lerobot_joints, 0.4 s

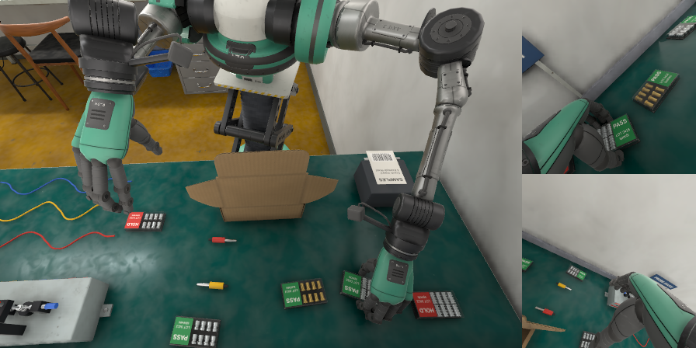R joints 89 3 -42 79 32 -104 38, 616 12 278, 0 0 -100, 99 11 0, 96, tips 15 -12 123, 21 106 124, 4 106 125, -13 107 122, -28 104 102. L joints -49 118 29 80 109 -22 12, 608 454 15, 2 -9 -100, -100 -8 -1, 56, tips 15 -10 124, 21 -76 126, 4 -87 125, -12 -79 122, -28 -81 110. Torso joints 182. Base. Camera 774 276 606, -55 -19 -81, -31 95 -1
{"right_j1.pos": 88.6, "right_j2.pos": 3.4, "right_j3.pos": -41.9, "right_j4.pos": 78.6, "right_j5.pos": 32.0, "right_j6.pos": -104.4, "right_j7.pos": 37.8, "right_grip.pos": 100, "right_thumb_x.pos": 15.0, "right_thumb_y.pos": -12.1, "right_thumb_z.pos": 123.1, "right_index_x.pos": 21.1, "right_index_y.pos": 105.7, "right_index_z.pos": 124.2, "right_middle_x.pos": 4.0, "right_middle_y.pos": 106.4, "right_middle_z.pos": 125.3, "right_ring_x.pos": -12.5, "right_ring_y.pos": 106.8, "right_ring_z.pos": 121.6, "right_little_x.pos": -28.2, "right_little_y.pos": 104.4, "right_little_z.pos": 102.2, "left_j1.pos": -49.1, "left_j2.pos": 117.7, "left_j3.pos": 28.9, "left_j4.pos": 79.7, "left_j5.pos": 109.4, "left_j6.pos": -21.7, "left_j7.pos": 12.3, "left_grip.pos": 59, "left_thumb_x.pos": 15.5, "left_thumb_y.pos": -10.2, "left_thumb_z.pos": 124.3, "left_index_x.pos": 20.8, "left_index_y.pos": -76.1, "left_index_z.pos": 125.6, "left_middle_x.pos": 4.1, "left_middle_y.pos": -86.8, "left_middle_z.pos": 124.9, "left_ring_x.pos": -12.3, "left_ring_y.pos": -79.3, "left_ring_z.pos": 121.6, "left_little_x.pos": -27.6, "left_little_y.pos": -80.5, "left_little_z.pos": 109.6, "t1.pos": 182.0, "forward.pos": 0.0, "left.pos": 0.0, "turn_left.pos": 0.0}

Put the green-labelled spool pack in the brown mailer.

{"right_j1.pos": 88.6, "right_j2.pos": 3.4, "right_j3.pos": -41.9, "right_j4.pos": 78.6, "right_j5.pos": 32.0, "right_j6.pos": -104.4, "right_j7.pos": 37.8, "right_grip.pos": 100, "right_thumb_x.pos": 14.9, "right_thumb_y.pos": -12.0, "right_thumb_z.pos": 123.1, "right_index_x.pos": 21.1, "right_index_y.pos": 105.6, "right_index_z.pos": 124.2, "right_middle_x.pos": 3.9, "right_middle_y.pos": 106.3, "right_middle_z.pos": 125.3, "right_ring_x.pos": -12.6, "right_ring_y.pos": 106.7, "right_ring_z.pos": 121.6, "right_little_x.pos": -28.2, "right_little_y.pos": 104.3, "right_little_z.pos": 102.2, "left_j1.pos": -48.8, "left_j2.pos": 117.5, "left_j3.pos": 28.9, "left_j4.pos": 79.9, "left_j5.pos": 109.6, "left_j6.pos": -22.7, "left_j7.pos": 12.1, "left_grip.pos": 54, "left_thumb_x.pos": 14.5, "left_thumb_y.pos": -10.8, "left_thumb_z.pos": 124.4, "left_index_x.pos": 20.9, "left_index_y.pos": -75.5, "left_index_z.pos": 125.8, "left_middle_x.pos": 4.1, "left_middle_y.pos": -79.5, "left_middle_z.pos": 125.9, "left_ring_x.pos": -12.3, "left_ring_y.pos": -78.1, "left_ring_z.pos": 121.7, "left_little_x.pos": -27.6, "left_little_y.pos": -75.4, "left_little_z.pos": 109.6, "t1.pos": 181.8, "forward.pos": -0.1, "left.pos": -0.2, "turn_left.pos": 0.0}
